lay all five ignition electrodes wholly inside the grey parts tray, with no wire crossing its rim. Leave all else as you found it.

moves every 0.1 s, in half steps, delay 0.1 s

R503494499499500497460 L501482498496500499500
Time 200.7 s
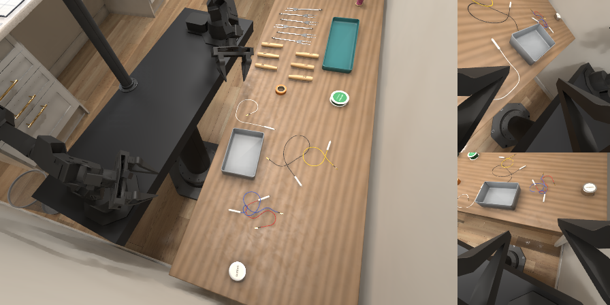C562 R435658308572569506513496401066 L490668408503558418410465473066

R514496502496492501460 L498478499497506491500
R532502506488478505471 L492472504496516478500
R562508515476458511500 L487468507501532458500
R592512527462438513500 L481464513502546440500
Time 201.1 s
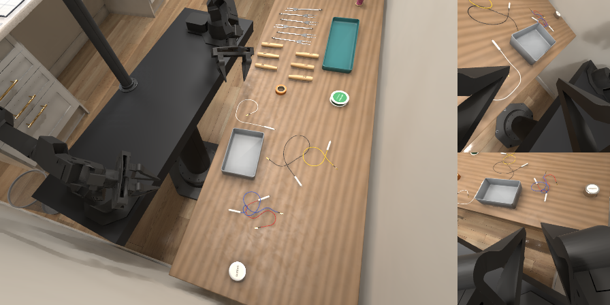C562 R438660309569572510523491403022 L490669408502559419406474478066

R616516537453424515500 L479460514504556426500
R632520539446418510500 L479454514505562418500
R639522544444416505500 L477456514506566416500
R640520548441416500500 L475456513506566416500
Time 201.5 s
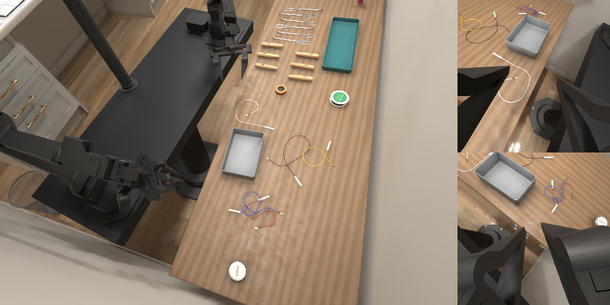C562 R455664315557581516561471426022 L487669411502564423402514510066

R641520553441416494500 L476456511506566416500
R643520553440418490500 L476456511506566416500
R646520554440418485500 L476456509506566416500
R650520556441420481500 L476456509506566416500
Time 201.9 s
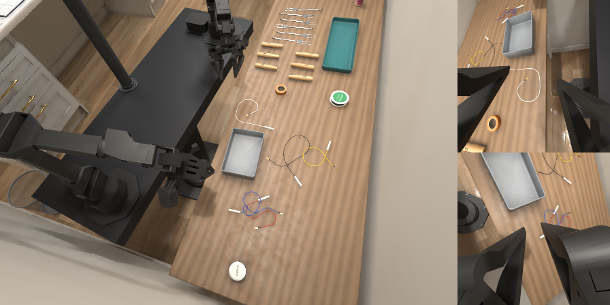C562 R476669322552584514584453473022 L483669413504569428427551545066

R653518561440420479500 L474456509507566416500
R651518566439422474500 L472454508507566416500
R652516571438422472500 L470454507507566416500
R652514575438422470500 L470454507506566416500
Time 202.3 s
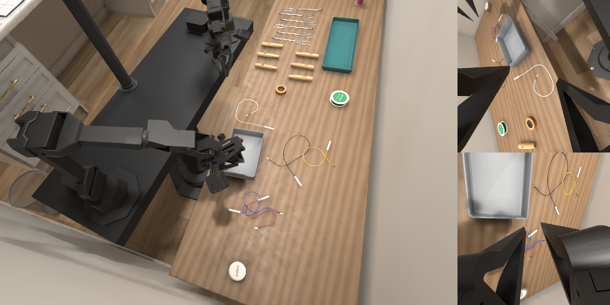C562 R498673331555583509579444527022 L480668415510573432476568569066

R654514576436424469500 L470460509507566416500
R653516573435426467500 L469466511509566417500
R651520573436428465500 L468472515512566416500
R652522571434430463500 L467474517512566416500
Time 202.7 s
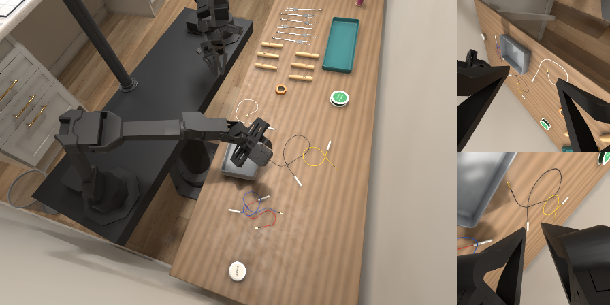C562 R521678341564577506550453573022 L475667416518572433532560573066

R650526570434434463500 L465472516512566416500
R645526566435438461500 L466470514511564418500
R631526564439444462500 L466470514510560421500
R614520559446454464500 L469472513507552431500
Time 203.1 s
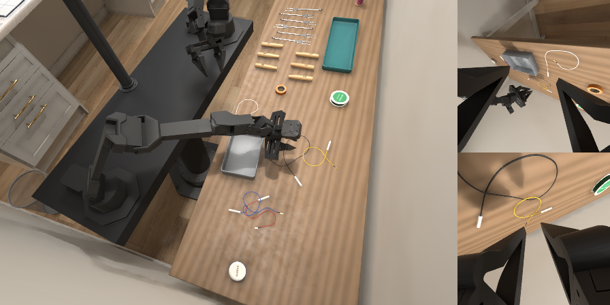C562 R543686351575566504513479597022 L470668418526569433576528558066

R589512549460464468500 L474472511504540447500
R564500535472476475500 L481470509501528463500
R543488524485486483500 L489470507499518477500
L494472505
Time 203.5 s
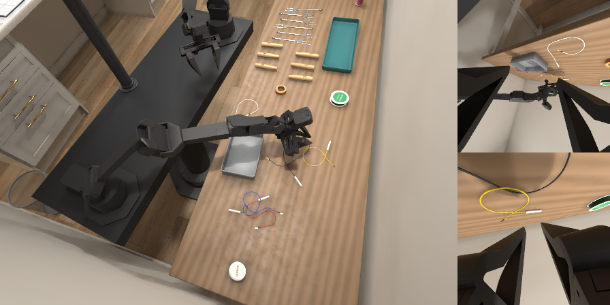C562 R554691357581558505496498600022 L467667420530566431590505543066

R516472509
hold
R507472504500498494500
hold
